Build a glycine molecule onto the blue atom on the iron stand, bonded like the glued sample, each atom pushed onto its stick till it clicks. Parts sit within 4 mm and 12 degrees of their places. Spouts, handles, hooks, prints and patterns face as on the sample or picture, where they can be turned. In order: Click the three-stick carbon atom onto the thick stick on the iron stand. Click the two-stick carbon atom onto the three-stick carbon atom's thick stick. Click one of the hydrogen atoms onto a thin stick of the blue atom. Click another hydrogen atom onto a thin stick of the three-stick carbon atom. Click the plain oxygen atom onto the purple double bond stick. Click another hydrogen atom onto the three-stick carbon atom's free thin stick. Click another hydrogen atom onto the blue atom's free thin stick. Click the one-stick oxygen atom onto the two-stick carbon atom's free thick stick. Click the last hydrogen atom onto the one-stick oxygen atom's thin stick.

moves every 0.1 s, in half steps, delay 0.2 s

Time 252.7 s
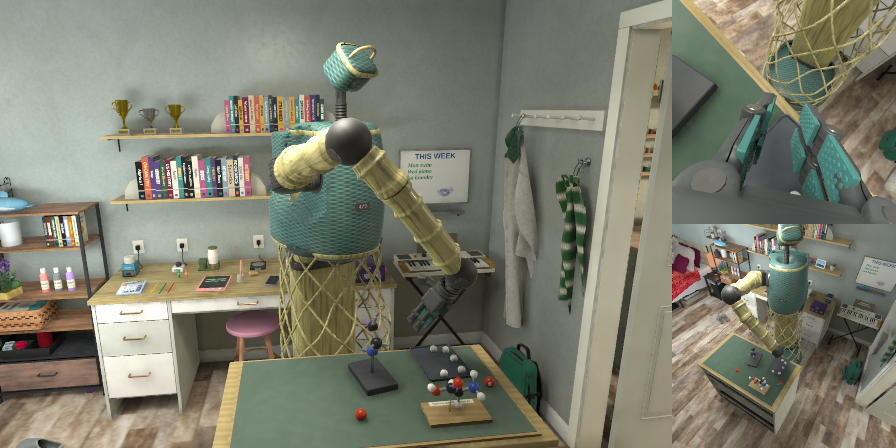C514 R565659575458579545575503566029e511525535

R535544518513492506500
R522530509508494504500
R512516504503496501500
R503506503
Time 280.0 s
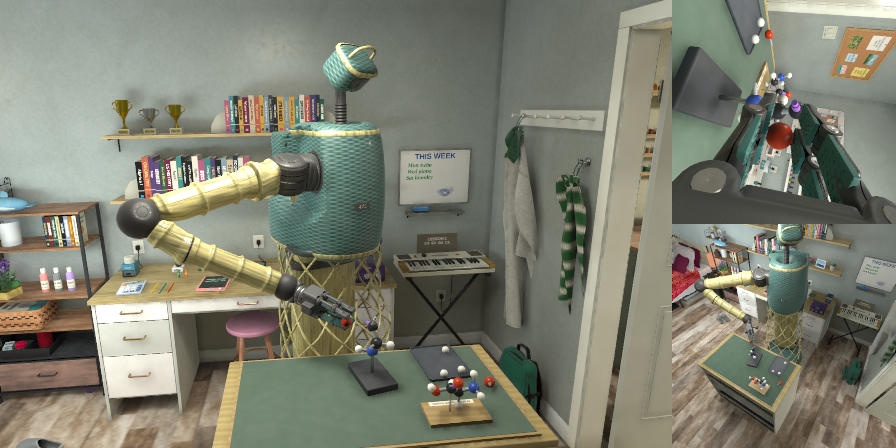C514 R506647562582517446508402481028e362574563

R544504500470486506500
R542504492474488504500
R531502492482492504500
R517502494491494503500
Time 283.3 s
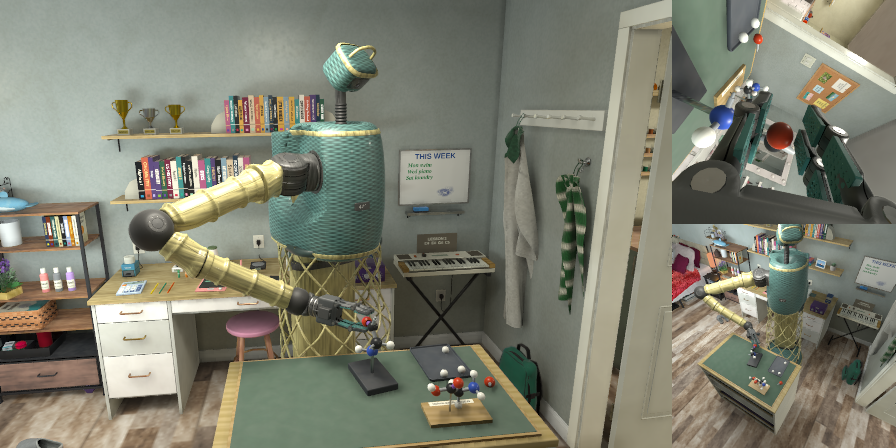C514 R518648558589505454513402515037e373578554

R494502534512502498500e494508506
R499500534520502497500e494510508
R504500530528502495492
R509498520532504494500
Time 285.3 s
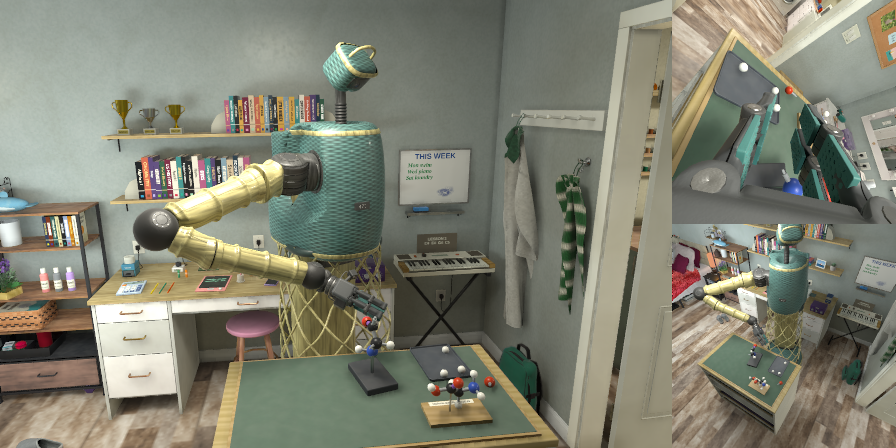C514 R531647572587540471496446416029e379575548

R530506501535502499500e521496482
R532508500535502499500e525498481
R534508501538502500500e529498480
R539508502536500501500
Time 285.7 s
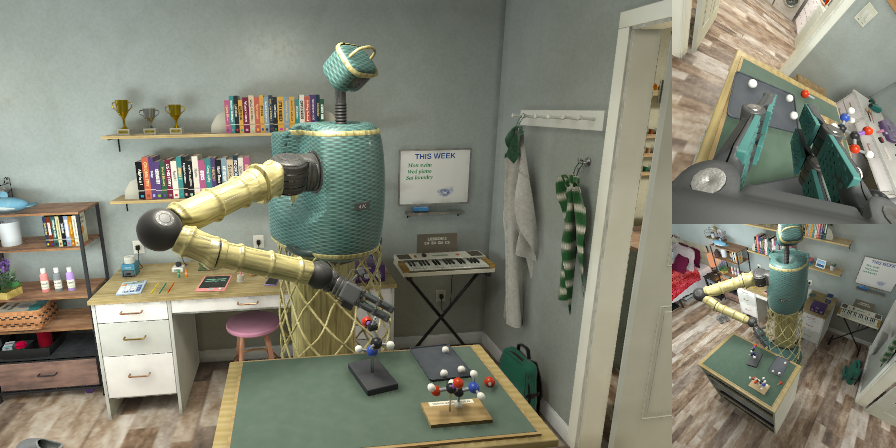C514 R537649572587545481494472404029e384575545

R542510501537502503500
R551516502535502505500
R562520502534502508500
R575524504529504511500e601498449
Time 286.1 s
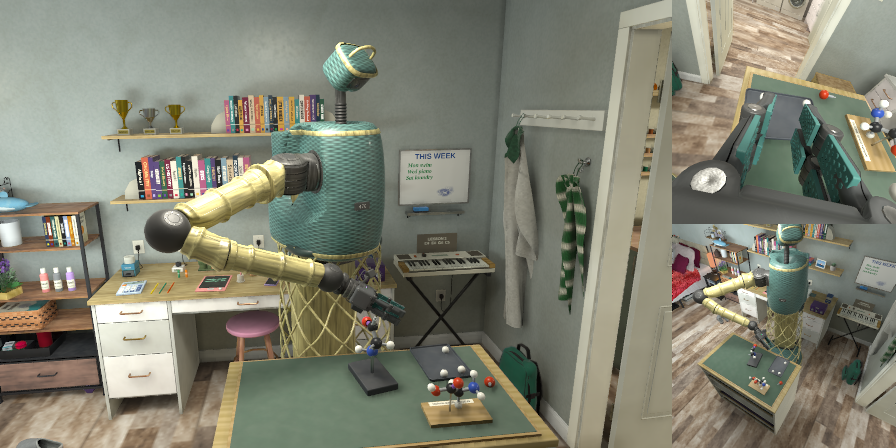C514 R546651572587549493492500400029e394575538

R583530508520506516500
R588534511508508518500
R590536512497510522500e657494454
R583538515487512523500
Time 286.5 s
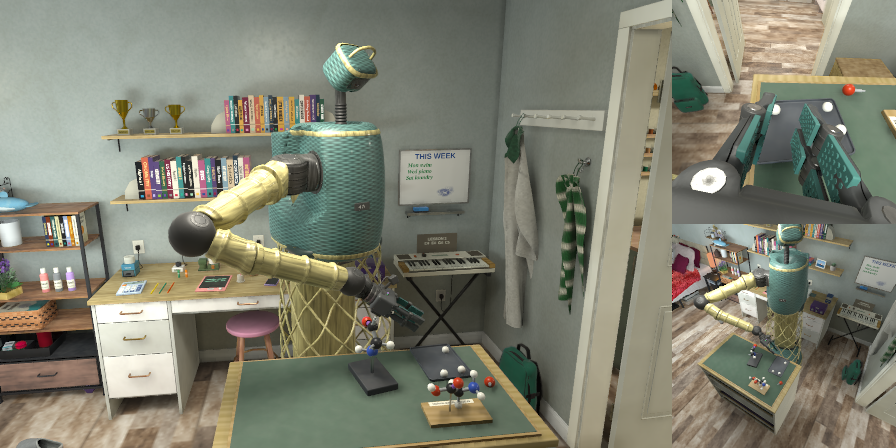C514 R563657573582557500488518402029e420574527

R573538516482512521500
R559536514482510516500
R546530510485508511500e594518498
R527522506e552522504
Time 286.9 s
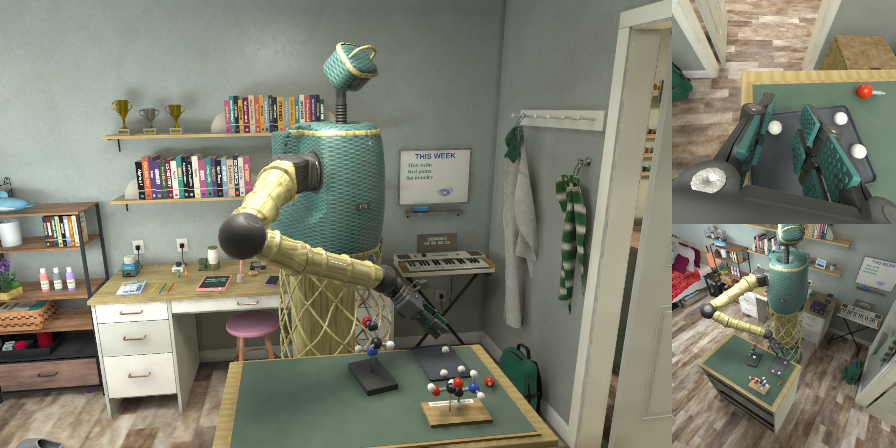C514 R580665576572569488478506403029e452575522

R515514506496502501500e524516503
R507506502e513508502
Re504502501
R500500500
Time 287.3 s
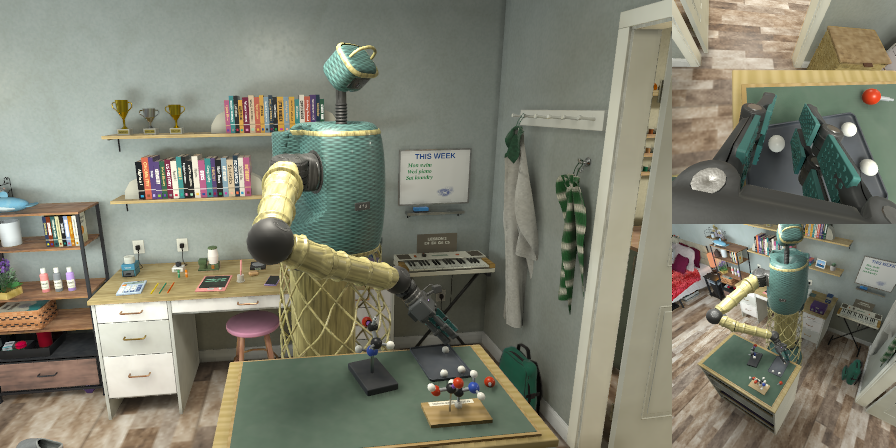C514 R585670577569570482475500403029e460578522

hold
hold
hold
R497508499
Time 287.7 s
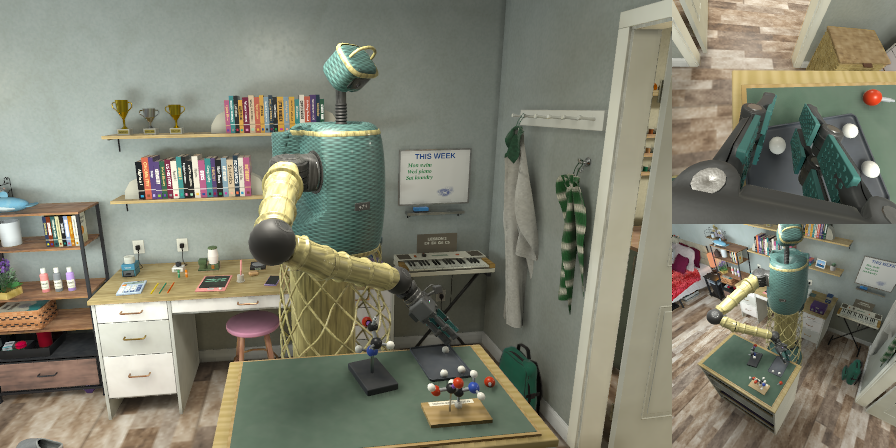C514 R586670577569570482475500403029e459578522

R495518497
R494530496
R494534496e494526506
R497530499e493524504
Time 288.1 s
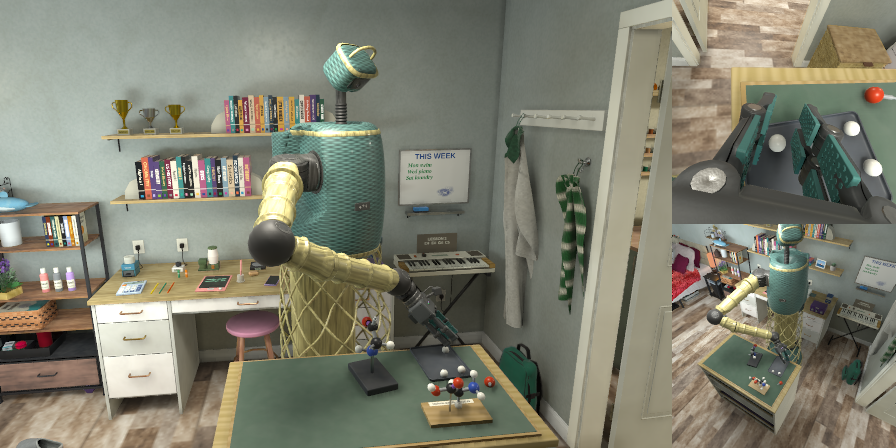C514 R585672577569570482475500403029e459580523

R500518500e497516503
R500508500
hold
hold
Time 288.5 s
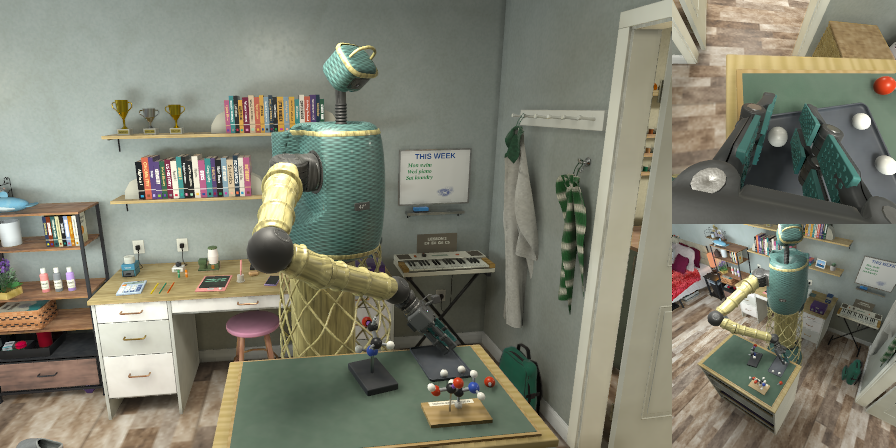C514 R584678576569570482475500403029e458584523

R501500502500500500471
hold
hold
hold
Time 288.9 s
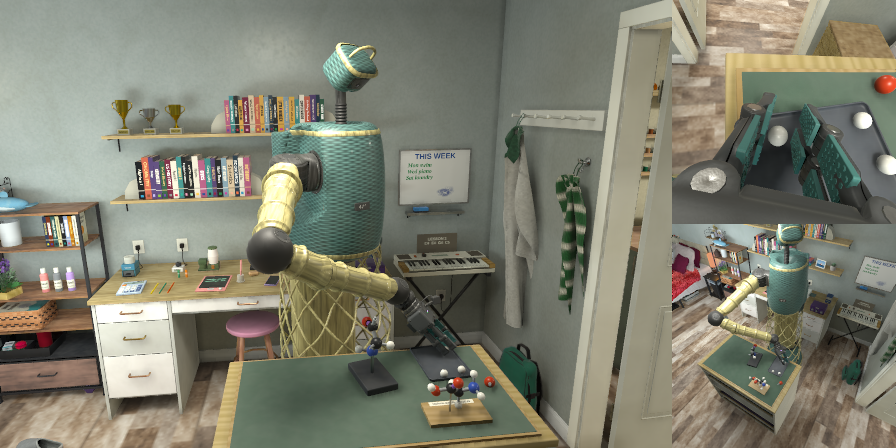C514 R584678576569570482475500403022e458584523

hold
hold
R500496500497498505500
R498490501494496508500
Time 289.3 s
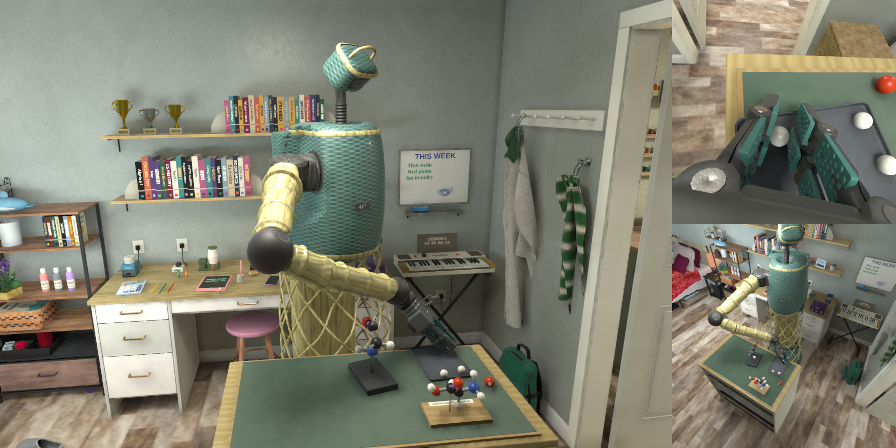C514 R584678576569570482475500403021e458584523

R496482501492494515500
R494476500488490521500e549428490
R489472497485488526500
R480474496483486531500
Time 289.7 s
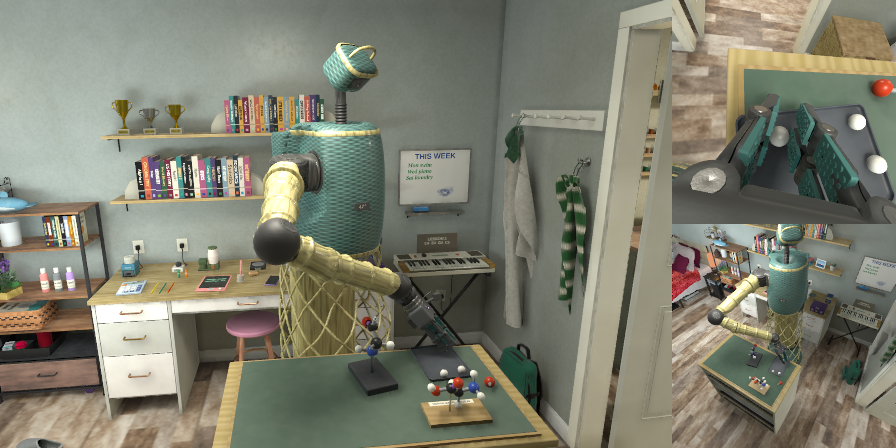C514 R583675576562576481480492402021e465573522

R473474494482486534500
R470476493482486534500
R466480492484486533500e556410511
R461484492484486533500e551422515
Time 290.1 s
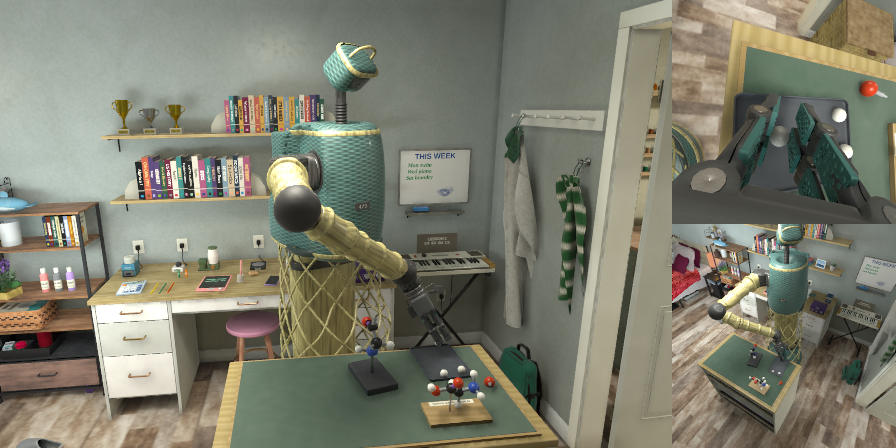C514 R578669575546585476494476403021e479551522

R459486491483486531500
R458486487481486532500
R456490487482486534500e557432525
R454492488482486534500
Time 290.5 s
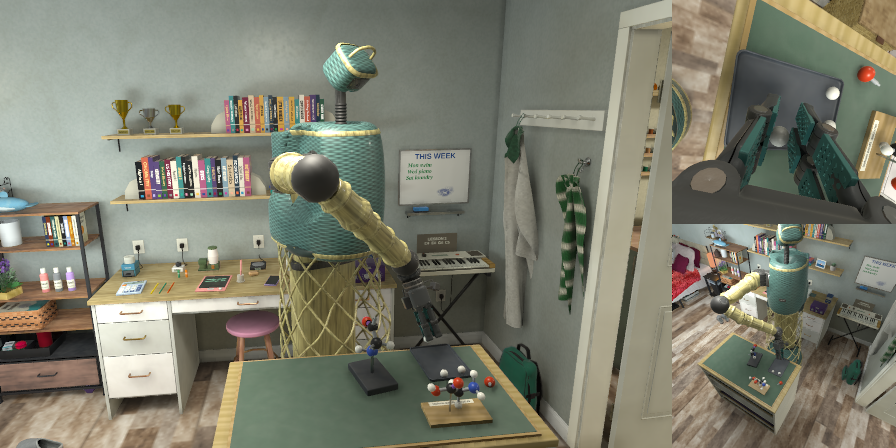C514 R569666573529590469511465407021e490535526

R454492488481486532500
R453494486481486532500e556456530
R453496484482486534500e554462528
R453496484484486533500
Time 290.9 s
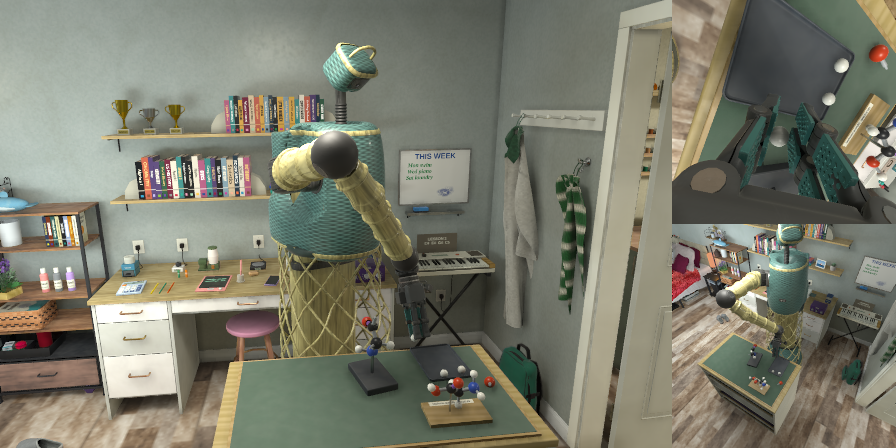C514 R559665570512590459530457415021e501524531

R454498482483486531500
R452500482481486532500
R454500482481486532500e557488532
R456500481481486532500e554496530
